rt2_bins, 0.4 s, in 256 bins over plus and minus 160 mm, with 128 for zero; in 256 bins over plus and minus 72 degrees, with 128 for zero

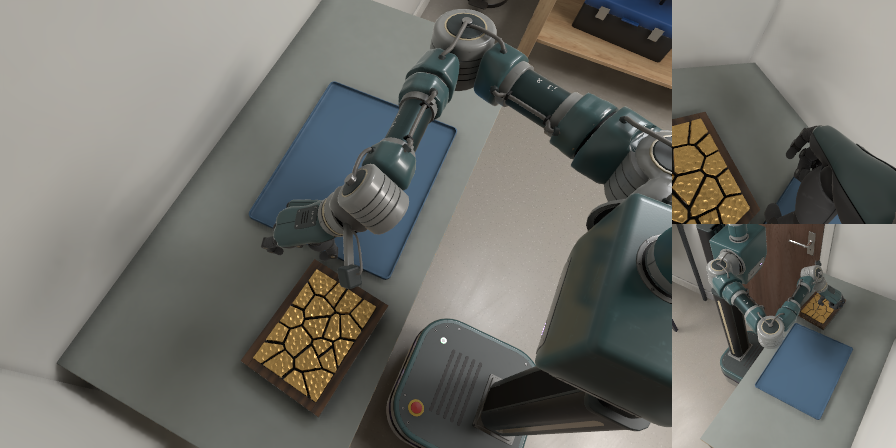R 478 76 1012, 0 0 -100, 94 34 0, 40, tips 15 9 116, 15 84 116, 7 44 74, -10 41 66, -22 39 60. Base. Camera 299 309 1759, 19 -38 -91, -89 -45 0

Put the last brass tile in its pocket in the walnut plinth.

0 129 128 143 128 128 128 149 128 128 128 128 128 128 128 128 128 128 128 128 128 128 128 128 128 128
